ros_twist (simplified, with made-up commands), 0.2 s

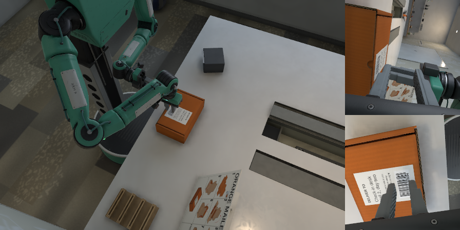R 474 -134 119, 3 1 -100, -100 -3 -3, 21. L 367 -77 148, 99 3 -11, 11 0 99, 38. Base. Camera 843 -704 1218, -27 43 -86, 87 49 -3

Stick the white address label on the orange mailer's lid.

right_twist: {linear: {x: 0.035, y: -0.197, z: 0.128}, angular: {x: 0.00, y: -0.02, z: -0.01}}
right_gripper: {position: 0.060}
left_twist: {linear: {x: -0.003, y: 0.001, z: 0.000}, angular: {x: 0.00, y: 0.00, z: 0.00}}
left_gripper: {position: 0.060}
cmd_vel: {linear: {x: 0.000, y: 0.000}, angular: {z: 0.00}}
